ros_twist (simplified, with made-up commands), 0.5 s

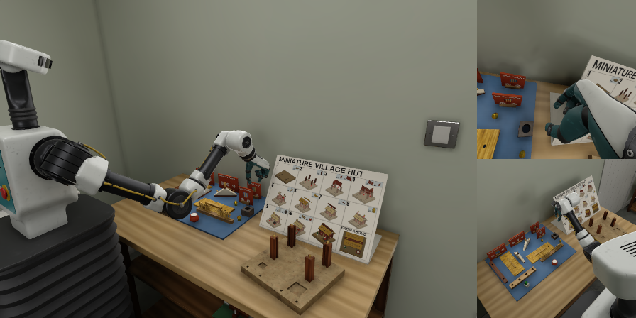R 630 -374 176, 3 20 -98, 91 -40 -5, 18, tips 15 23 125, 15 70 126, 7 43 74, -10 40 66, -21 39 60. Base. Camera -299 -1002 665, 75 57 -33, 59 -80 -5

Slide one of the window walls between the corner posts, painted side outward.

twist: {linear: {x: 0.116, y: 0.163, z: -0.079}, angular: {x: 0.07, y: -0.10, z: 0.65}}
gripper: {position: 0.018}
thumb: {thumb_x: 0.000, thumb_y: 0.000, thumb_z: 0.000}
index: {index_x: 0.000, index_y: 0.000, index_z: 0.000}
middle: {middle_x: 0.000, middle_y: 0.000, middle_z: 0.000}
ring: {ring_x: 0.000, ring_y: 0.000, ring_z: 0.000}
little: {little_x: 0.000, little_y: 0.000, little_z: 0.000}
cmd_vel: {linear: {x: 0.000, y: 0.000}, angular: {z: 0.000}}
